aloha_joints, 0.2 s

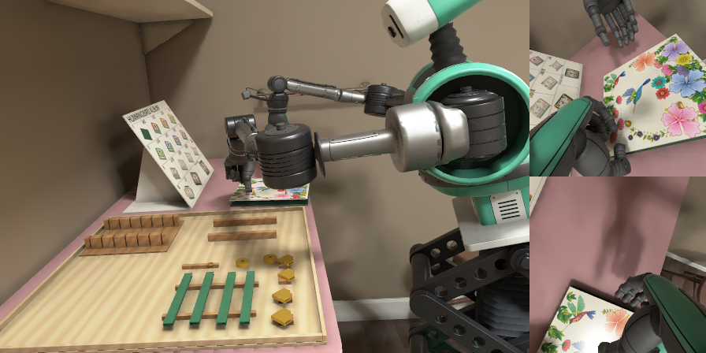R joints 92 58 -64 88 83 -101 119, 584 -295 88, 5 64 -77, 0 -77 -64, 70, tips 15 4 124, 21 89 125, 4 89 125, -13 90 122, -27 90 109. L joints 98 17 -84 79 84 -55 -4, 591 -96 38, 1 0 -100, -43 90 -1, 8, tips 17 -30 106, 18 -64 107, 6 -43 71, -10 -40 63, -21 -39 58. Torso joints 135. Base. Camera 181 981 385, 31 -92 -26, -95 -30 -7
[1.717, 0.300, -1.466, 1.378, 1.469, -0.960, -0.069, 0.09, 0.017, -0.030, 0.106, 0.018, -0.064, 0.107, 0.006, -0.043, 0.071, -0.010, -0.040, 0.063, -0.021, -0.039, 0.058, 1.606, 1.018, -1.110, 1.535, 1.455, -1.765, 2.075, 0.73, 0.015, 0.004, 0.124, 0.021, 0.089, 0.125, 0.004, 0.089, 0.125, -0.013, 0.090, 0.122, -0.027, 0.090, 0.109, 0.135, 0.000, 0.000, 0.000]

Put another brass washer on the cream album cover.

[1.724, 0.404, -1.471, 1.500, 1.407, -0.963, 0.076, 0.12, 0.017, -0.028, 0.106, 0.017, -0.065, 0.107, 0.006, -0.043, 0.074, -0.010, -0.041, 0.066, -0.021, -0.039, 0.060, 1.605, 1.018, -1.111, 1.532, 1.455, -1.763, 2.073, 0.72, 0.015, 0.004, 0.124, 0.021, 0.089, 0.125, 0.004, 0.089, 0.125, -0.013, 0.089, 0.122, -0.028, 0.092, 0.109, 0.135, 0.000, 0.000, 0.000]
